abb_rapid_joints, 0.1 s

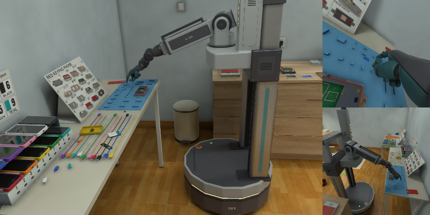R joints 9 68 14 -14 -30 21, 619 -98 822, 4 -2 -100, 94 -34 4, 0, tips 33 78 94, 29 110 116, 5 29 74, -8 26 68, -19 29 64. Torso joints 701. Base. Camera 240 1650 1405, 11 -91 -40, -99 -9 -7
MoveAbsJ [9.0,68.2,13.9,-14.2,-30.1,20.9], vmax, fine, tool0;
g_MoveTo 0.0;
Set_thumb [33.0,78.3,94.0];
Set_index [29.3,109.8,115.6];
Set_middle [5.2,29.1,74.1];
Set_ring [-8.1,25.9,68.3];
Set_little [-19.2,28.7,64.4];
Set_torso [701.2];
Set_base [0.0,0.0,0.0];

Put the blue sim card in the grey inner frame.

MoveAbsJ [8.4,67.7,16.8,-15.2,-29.8,22.2], vmax, fine, tool0;
Set_thumb [33.0,78.9,93.8];
Set_index [28.8,109.3,116.2];
Set_middle [5.1,29.1,74.0];
Set_ring [-8.3,25.7,68.0];
Set_little [-18.2,29.1,64.5];
Set_base [0.1,-0.2,0.0];
